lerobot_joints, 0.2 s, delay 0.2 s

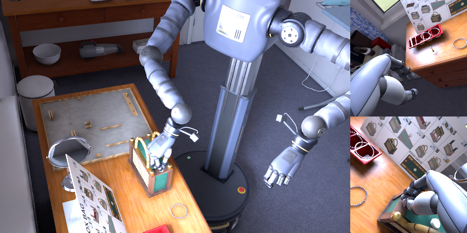R joints 51 3 -78 69 17 -76 88, 577 51 152, -3 10 -99, 96 -28 -6, 0, tips 17 45 124, 24 52 125, 6 51 124, -10 42 59, -21 40 54. L joints 0 88 -23 112 63 -34 24, 461 421 272, 0 0 -100, -98 17 0, 21, tips 15 -29 125, 24 -65 125, 6 -65 125, -10 -40 66, -21 -39 59. Torso joints 899. Base. Camera 1312 549 1202, -63 -40 -67, -60 79 9
{"right_j1.pos": 50.9, "right_j2.pos": 3.1, "right_j3.pos": -77.6, "right_j4.pos": 69.3, "right_j5.pos": 16.8, "right_j6.pos": -75.7, "right_j7.pos": 87.8, "right_grip.pos": 0, "right_thumb_x.pos": 17.2, "right_thumb_y.pos": 44.5, "right_thumb_z.pos": 123.9, "right_index_x.pos": 23.9, "right_index_y.pos": 52.0, "right_index_z.pos": 125.1, "right_middle_x.pos": 5.6, "right_middle_y.pos": 51.3, "right_middle_z.pos": 124.1, "right_ring_x.pos": -9.7, "right_ring_y.pos": 42.2, "right_ring_z.pos": 59.4, "right_little_x.pos": -21.5, "right_little_y.pos": 40.1, "right_little_z.pos": 54.1, "left_j1.pos": -0.3, "left_j2.pos": 87.9, "left_j3.pos": -22.9, "left_j4.pos": 111.9, "left_j5.pos": 63.4, "left_j6.pos": -33.9, "left_j7.pos": 24.4, "left_grip.pos": 22, "left_thumb_x.pos": 15.2, "left_thumb_y.pos": -29.1, "left_thumb_z.pos": 124.8, "left_index_x.pos": 23.7, "left_index_y.pos": -65.1, "left_index_z.pos": 125.1, "left_middle_x.pos": 6.1, "left_middle_y.pos": -64.9, "left_middle_z.pos": 125.3, "left_ring_x.pos": -9.6, "left_ring_y.pos": -40.2, "left_ring_z.pos": 65.7, "left_little_x.pos": -21.2, "left_little_y.pos": -39.3, "left_little_z.pos": 59.3, "t1.pos": 899.3, "forward.pos": 0.0, "left.pos": 0.0, "turn_left.pos": 0.0}

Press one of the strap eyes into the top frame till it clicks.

{"right_j1.pos": 50.8, "right_j2.pos": 3.2, "right_j3.pos": -77.7, "right_j4.pos": 69.1, "right_j5.pos": 16.8, "right_j6.pos": -75.5, "right_j7.pos": 87.8, "right_grip.pos": 0, "right_thumb_x.pos": 16.8, "right_thumb_y.pos": 60.7, "right_thumb_z.pos": 117.3, "right_index_x.pos": 21.7, "right_index_y.pos": 44.4, "right_index_z.pos": 122.1, "right_middle_x.pos": 5.6, "right_middle_y.pos": 44.1, "right_middle_z.pos": 121.4, "right_ring_x.pos": -10.2, "right_ring_y.pos": 42.2, "right_ring_z.pos": 57.9, "right_little_x.pos": -21.5, "right_little_y.pos": 41.2, "right_little_z.pos": 52.5, "left_j1.pos": -0.3, "left_j2.pos": 87.8, "left_j3.pos": -22.8, "left_j4.pos": 111.9, "left_j5.pos": 63.4, "left_j6.pos": -34.1, "left_j7.pos": 24.3, "left_grip.pos": 22, "left_thumb_x.pos": 15.1, "left_thumb_y.pos": -29.2, "left_thumb_z.pos": 124.8, "left_index_x.pos": 23.7, "left_index_y.pos": -64.9, "left_index_z.pos": 125.1, "left_middle_x.pos": 6.1, "left_middle_y.pos": -64.9, "left_middle_z.pos": 125.3, "left_ring_x.pos": -9.7, "left_ring_y.pos": -40.2, "left_ring_z.pos": 65.3, "left_little_x.pos": -21.0, "left_little_y.pos": -39.4, "left_little_z.pos": 59.3, "t1.pos": 899.2, "forward.pos": 0.0, "left.pos": 0.0, "turn_left.pos": 0.0}
